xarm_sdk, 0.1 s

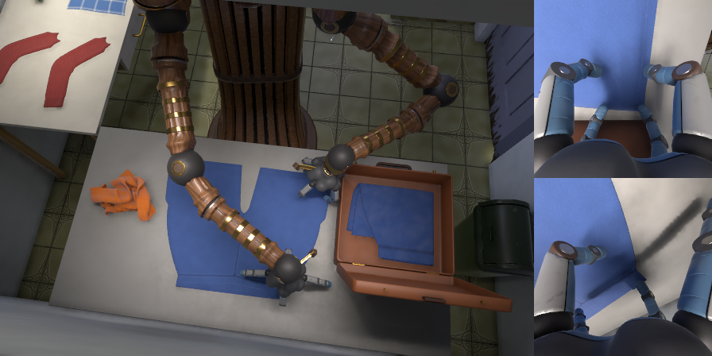R 792 96 33, 0 0 -100, 99 -14 0, 85, tips 0 -52 179, 146 0 158, 0 52 179, -146 0 157. L 452 220 35, -3 -17 -98, -80 -59 12, 100, tips 0 60 179, 60 0 179, 0 -60 179, -59 0 179. Base. Camera 939 64 1477, -34 -2 -94, 1 100 -2
right.set_servo_cartesian([792.3, 96.3, 32.7, -179.8, 0.1, 82.1])
right.set_gripper_position(368)
right.move_thumb(0.0, -52.3, 178.9)
right.move_index(145.8, 0.1, 157.7)
right.move_middle(0.2, 52.0, 178.8)
right.move_ring(-146.1, 0.1, 157.4)
left.set_servo_cartesian([452.0, 219.8, 34.9, 172.8, -7.1, -52.7])
left.set_gripper_position(435)
left.move_thumb(0.0, 59.6, 179.2)
left.move_index(59.8, 0.3, 179.1)
left.move_middle(-0.1, -60.0, 178.7)
left.move_ring(-59.4, 0.0, 178.5)
base.move(0.0, 0.0, 0.0)

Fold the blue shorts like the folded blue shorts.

right.set_servo_cartesian([791.8, 96.6, 30.6, -179.9, 0.1, 82.1])
right.move_thumb(0.0, -52.3, 178.5)
right.move_index(145.8, 0.1, 157.8)
right.move_middle(0.2, 51.8, 178.6)
right.move_ring(-145.8, 0.2, 157.4)
left.set_servo_cartesian([452.0, 220.3, 34.0, 172.8, -7.1, -52.7])
left.set_gripper_position(433)
left.move_thumb(0.0, 59.5, 179.2)
left.move_index(59.5, 0.3, 179.1)
left.move_middle(-0.2, -59.7, 178.7)
left.move_ring(-59.5, 0.1, 178.5)
base.move(-0.1, -0.1, 0.0)
